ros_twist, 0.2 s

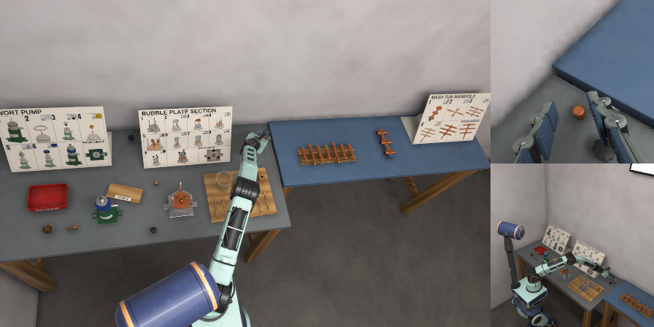R 781 -410 69, 58 -53 -62, -67 -75 1, 41. Base. Camera -142 161 1598, 44 -25 -86, -20 -96 18

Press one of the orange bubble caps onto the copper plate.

twist: {linear: {x: 0.046, y: -0.068, z: -0.022}, angular: {x: 0.00, y: -0.01, z: 0.03}}
gripper: {position: 0.041}
cmd_vel: {linear: {x: 0.000, y: 0.000}, angular: {z: 0.00}}
